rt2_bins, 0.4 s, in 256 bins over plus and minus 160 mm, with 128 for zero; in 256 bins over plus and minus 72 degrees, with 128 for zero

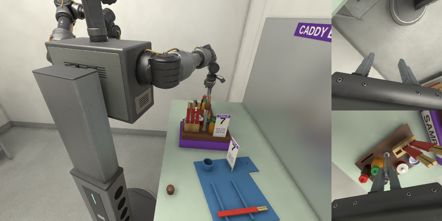R 687 -340 1000, 0 0 -100, -100 6 0, 13. L 409 238 1219, 0 0 -100, -86 51 0, 60. Base. Camera -428 -483 1507, 78 35 -51, 41 -91 0

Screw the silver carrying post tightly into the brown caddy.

0 129 128 128 129 128 40 255 128 128 128 128 128 128 116 128 128 128
